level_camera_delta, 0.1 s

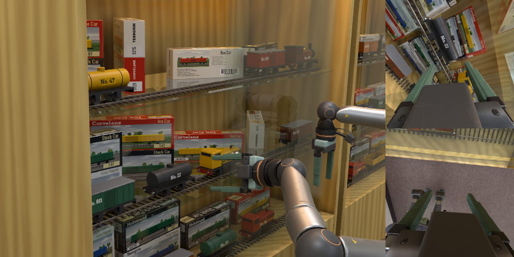R 442 556 1695, 0 100 0, 64 0 77, 80. L 69 428 1338, -74 22 64, 4 -93 37, 69. Camera 1647, 0 23 97, 100 -2 0

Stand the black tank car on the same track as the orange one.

L472508497516496497500
